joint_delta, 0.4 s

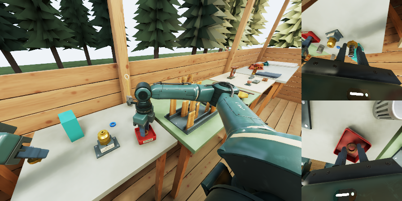R joints 89 56 -87 114 91 -92 -154, 416 -233 829, 0 0 -100, 53 -85 0, 32. L joints 117 49 -95 128 93 -71 47, 405 100 956, 39 -28 -88, 57 82 0, 30. Torso joints 251. Base. Camera 104 -52 1204, 71 -50 -50, -57 -82 0

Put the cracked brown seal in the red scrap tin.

R483500493500481517500490 L500500500500500500500496 B500500500
